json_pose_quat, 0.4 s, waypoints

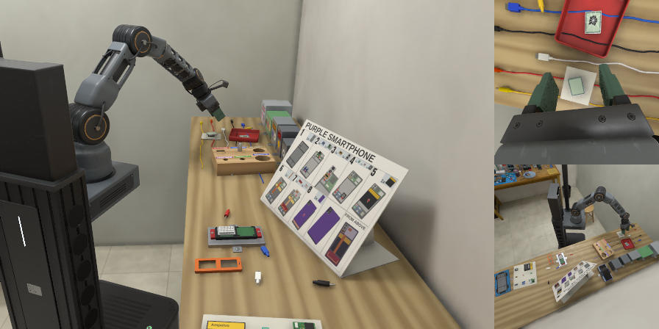R 621 -222 955, 37 -44 -82, -76 -65 0, 62. Base. Camera -880 -784 1414, 89 25 -39, 29 -96 5
{"arm": {"position": [0.621, -0.222, 0.955], "rotation": [0.127, 0.866, -0.398, 0.274], "gripper": 0.062}, "base": [0.000, 0.000, 0.000]}

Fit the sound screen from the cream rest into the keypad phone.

{"arm": {"position": [0.618, -0.214, 0.942], "rotation": [0.127, 0.869, -0.393, 0.271]}}
